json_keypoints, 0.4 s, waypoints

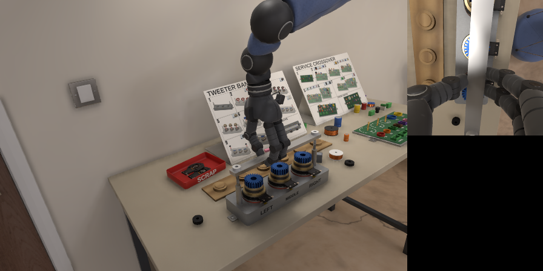R 700 52 1013, -5 -4 -100, -99 17 4, 21, tips 0 -21 175, 15 23 178, -15 22 178. Base. Camera 296 594 1382, 71 -58 -40, -66 -74 -11
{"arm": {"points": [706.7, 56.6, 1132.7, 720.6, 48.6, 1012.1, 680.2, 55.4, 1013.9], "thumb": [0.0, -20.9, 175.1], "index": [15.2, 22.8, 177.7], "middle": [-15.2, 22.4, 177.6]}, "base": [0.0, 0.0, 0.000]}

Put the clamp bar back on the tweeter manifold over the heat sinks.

{"arm": {"points": [706.6, 56.2, 1122.2, 713.0, 49.0, 1001.9, 687.5, 53.3, 1003.1], "thumb": [0.0, 13.2, 157.1], "index": [15.2, -8.1, 163.8], "middle": [-15.2, -7.7, 164.7]}}
